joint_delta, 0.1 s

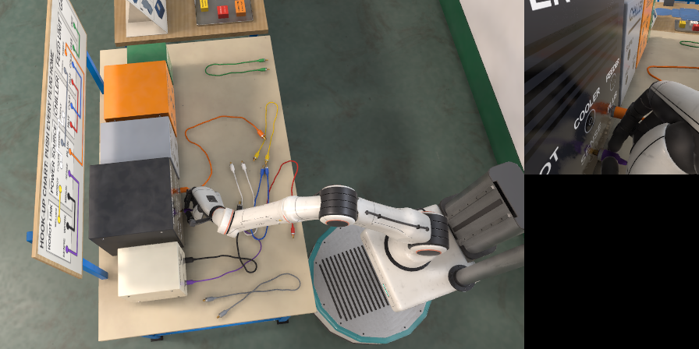R joints 25 54 83 102 -32 -11, 752 -419 45, 53 -9 -84, -17 -98 0, 1, tips 24 50 155, 26 80 157, 9 64 89, -14 60 79, -31 59 73. Torso joints 584. Base. Camera 693 146 1683, -15 -35 -93, -94 33 3

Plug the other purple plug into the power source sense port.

R500501498501501499499t503518490i503483490m500500500r500501500l501500500
